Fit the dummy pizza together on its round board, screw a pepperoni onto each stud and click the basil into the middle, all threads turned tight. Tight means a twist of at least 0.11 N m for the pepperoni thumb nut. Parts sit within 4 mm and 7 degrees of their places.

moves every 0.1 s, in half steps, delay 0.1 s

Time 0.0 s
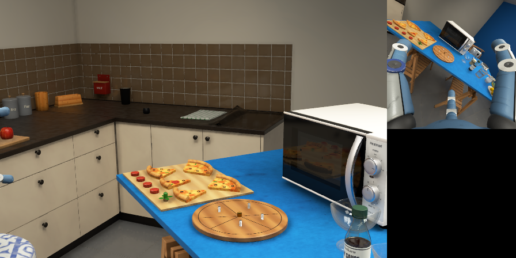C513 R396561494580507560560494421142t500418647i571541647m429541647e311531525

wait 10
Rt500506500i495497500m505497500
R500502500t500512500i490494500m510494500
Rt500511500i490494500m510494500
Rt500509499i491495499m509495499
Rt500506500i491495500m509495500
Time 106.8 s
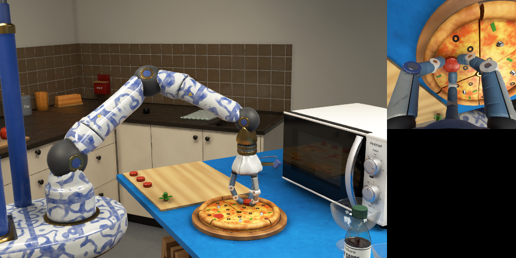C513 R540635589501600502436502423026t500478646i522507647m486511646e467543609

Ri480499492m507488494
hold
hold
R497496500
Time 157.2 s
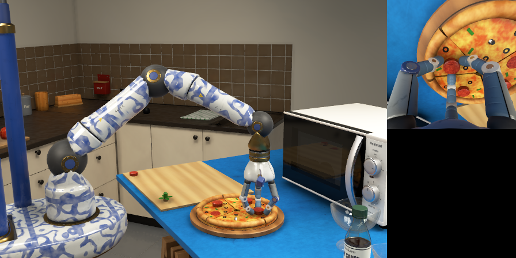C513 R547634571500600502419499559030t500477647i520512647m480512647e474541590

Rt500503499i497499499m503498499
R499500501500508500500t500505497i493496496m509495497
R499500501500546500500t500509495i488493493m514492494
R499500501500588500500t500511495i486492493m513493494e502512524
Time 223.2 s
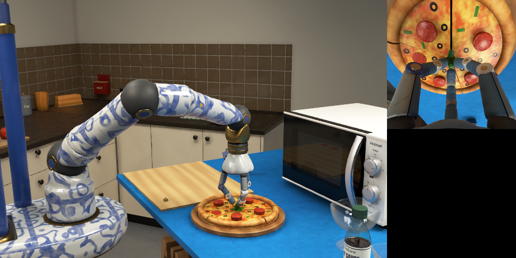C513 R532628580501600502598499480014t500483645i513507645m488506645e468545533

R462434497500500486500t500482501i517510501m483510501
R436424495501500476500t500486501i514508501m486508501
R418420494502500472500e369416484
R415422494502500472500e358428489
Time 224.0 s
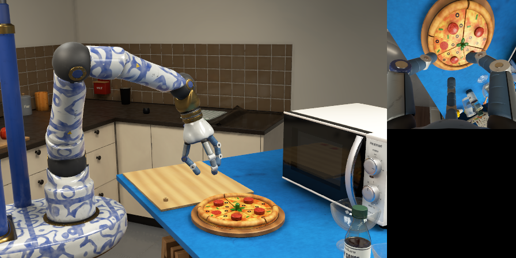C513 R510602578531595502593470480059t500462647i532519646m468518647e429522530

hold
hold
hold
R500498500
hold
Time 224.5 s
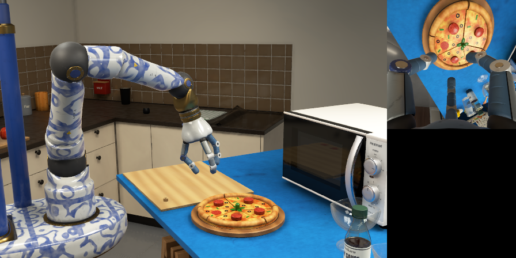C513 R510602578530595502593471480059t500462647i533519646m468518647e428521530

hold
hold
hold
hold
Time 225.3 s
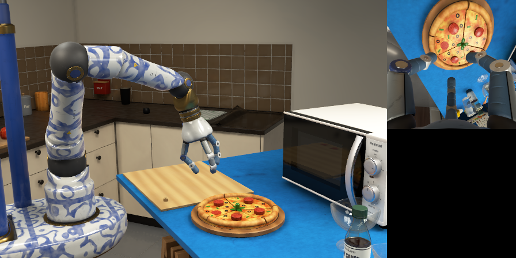C513 R510602578530595502593471480059t500462647i533519646m468518647e428521530

done
